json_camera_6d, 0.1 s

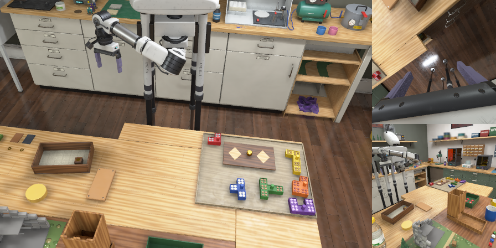R -358 -266 1504, 0 81 58, -88 -28 39, 110. Base. Camera 1137, 3 -73 -68
{"arm": {"position": [-0.358, -0.266, 1.504], "rotation": [-0.480, 0.512, -0.712, -0.877, -0.277, 0.393], "gripper": 0.110}, "base": [0.000, 0.000, 0.000]}

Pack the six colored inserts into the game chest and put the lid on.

{"arm": {"position": [-0.358, -0.263, 1.503], "rotation": [-0.481, 0.514, -0.710, -0.877, -0.278, 0.392], "gripper": 0.110}, "base": [0.034, 0.003, -0.033]}
